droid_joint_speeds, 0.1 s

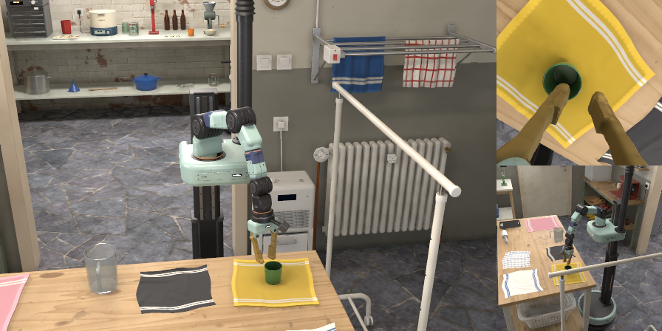R joints -24 62 94 0 16 0, 376 143 100, 12 6 -99, 41 -91 0, 26. Torso joints 909. Camera 1840 -130 1019, -91 14 -39, 15 99 0

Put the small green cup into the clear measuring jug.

[0.00, 0.36, -0.27, 0.00, -0.09, 0.00, 0.74, 0.000]
